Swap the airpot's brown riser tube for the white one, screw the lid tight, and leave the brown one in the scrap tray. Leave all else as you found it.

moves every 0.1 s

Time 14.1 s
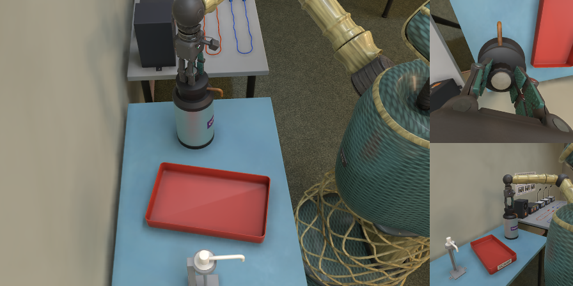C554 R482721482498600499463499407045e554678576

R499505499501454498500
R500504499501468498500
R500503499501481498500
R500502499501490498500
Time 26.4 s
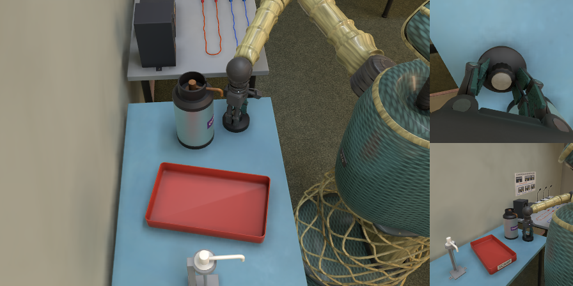C554 R519790497499600500456499410068e576715602

R500499500
hold
hold
R500491499
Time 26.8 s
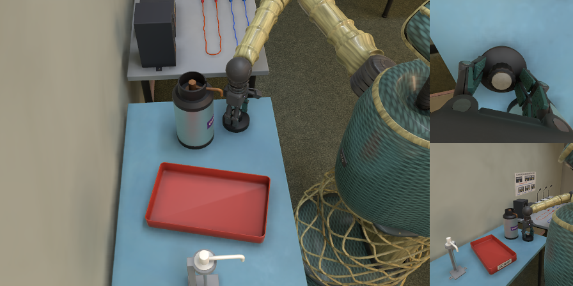C554 R519789497500600500456500410070e575715602

R500481499
R499468499501504503500
R498460499501510505463
R498458499500514508500
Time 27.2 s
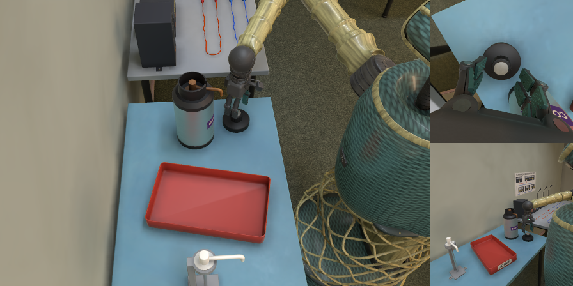C554 R519775497494600501447498415061e577711602

R497460499500515510500
R496462499500516510500
R495462498499516510500
R495462498498516511500e506493501
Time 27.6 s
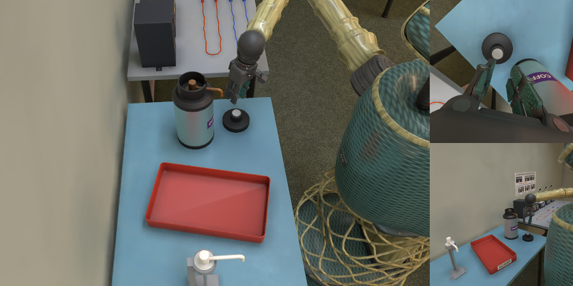C554 R517758497479598502430487430033e581706603

R495461498497516511500
R495460498496517508500
R493459497496518505500
R490458495495518502500
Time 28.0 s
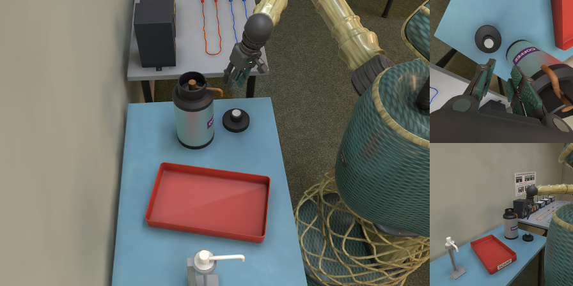C554 R515740496470595503416475451033e582701602

R487459494494518500500
R483463492494517497500
R479468491495517493500
R473474488495517491500e473479479
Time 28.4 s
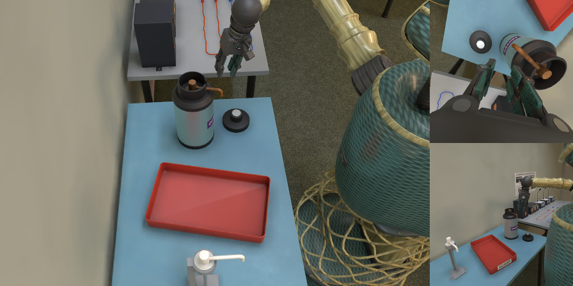C554 R507725492477597501405478477033e577691597

R470479487496516491500
R468486486497516491500
R467490485497517491500
R465494484498517491500
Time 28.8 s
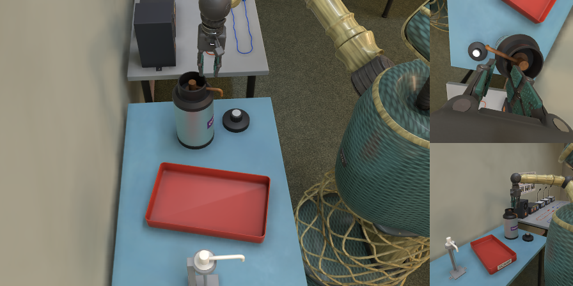C554 R493719486492600500400492502033e564683586

R466497486499515492500
R472500488500510494500
R480501491500504497500
R490499495500501500500
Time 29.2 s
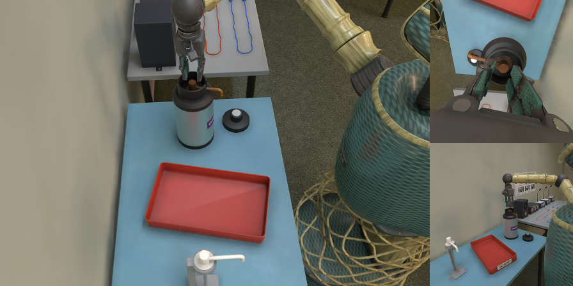C554 R482719482501600500401501515033e554678576

R497499498
R500500500
hold
hold
hold
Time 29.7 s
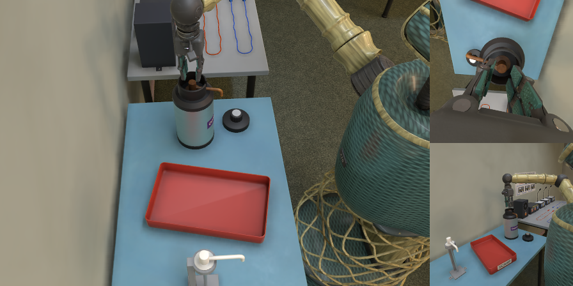C554 R482719482500600500401500515033e553678575

R500506499
R499513499500499500500e496509502
R499516499500498500500
R499516500
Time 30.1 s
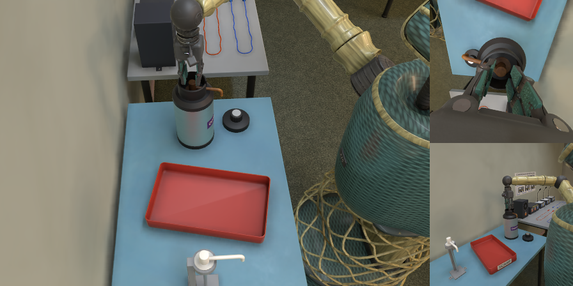C554 R481724481500600500401500513033e552681576

R500515500
R500514500
R500512500
R501510499
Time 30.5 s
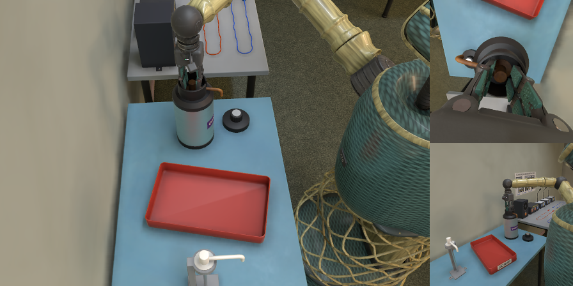C554 R481730482500600500401500513033e552683577

R501506499
hold
hold
R500500500500500500467
hold
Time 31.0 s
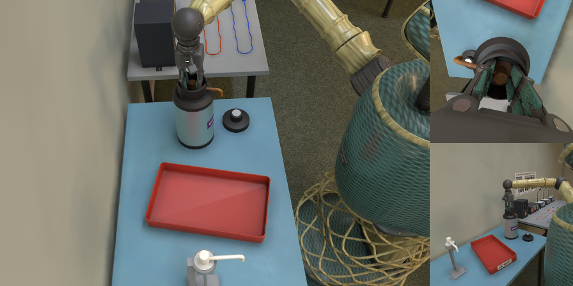C554 R481731482500600500401500513033e552684577

hold
hold
hold
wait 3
R500496499
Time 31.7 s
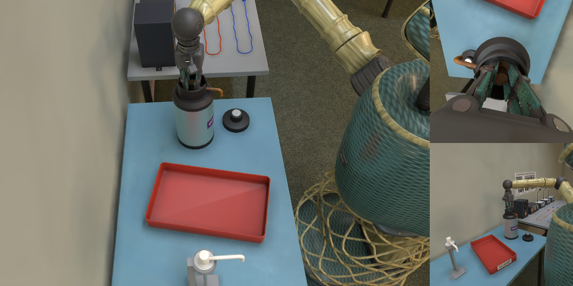C554 R481731482500600500401500513022e552684577

R500494499
R500490499
R501488500
R501487499
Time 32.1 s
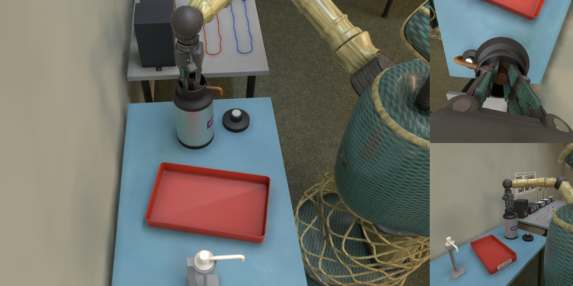C554 R481729482500600500401500513022e552683577

R500488499
R500486499
R500483499
R501489499
